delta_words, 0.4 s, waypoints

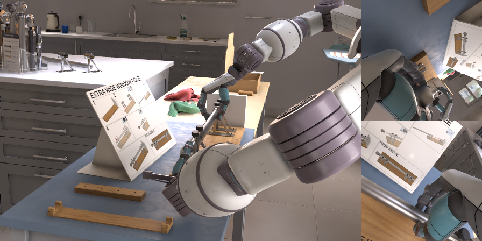R 138 421 1687, 0 100 0, -97 0 23, 22, tips 21 37 152, 34 79 154, 9 79 154. L 36 431 1247, 16 -49 86, 1 -86 -50, 43, tips 22 -25 153, 34 -88 155, 9 -88 155. Base. Camera 533, 1 26 97, 100 -3 0

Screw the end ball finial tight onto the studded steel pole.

R right 1 down 1 away 4 tipaway 0 close 15t500524492i498491498m499487494 L left 1 tipaway 4 ccw 1 tipleft 14 close 15t501490498i499506499m500507498 B500500500
